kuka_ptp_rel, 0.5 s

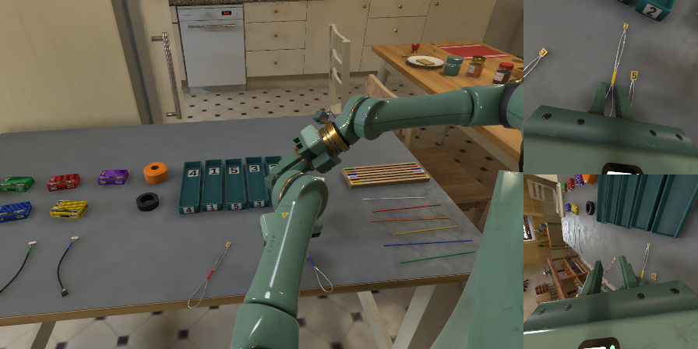R joints 25 76 -30 124 77 -43 85, 490 -278 135, 63 46 -63, -24 -66 -72, 30. L joints 53 -20 -68 69 54 -100 59, 437 -210 15, 27 -26 -93, -69 -73 0, 17. Torso joints 308. Camera 191 228 556, 46 -67 -58, -83 -56 -2

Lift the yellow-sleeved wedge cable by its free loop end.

R: PTP_REL {A1 0.05, A2 0.01, A3 0.02, A4 0.14, A5 -0.07, A6 -0.16, A7 0.20}
L: PTP_REL {A1 0.99, A2 -1.05, A3 3.31, A4 -2.30, A5 10.56, A6 -12.68, A7 -1.20}
L: GRIP(17.1)
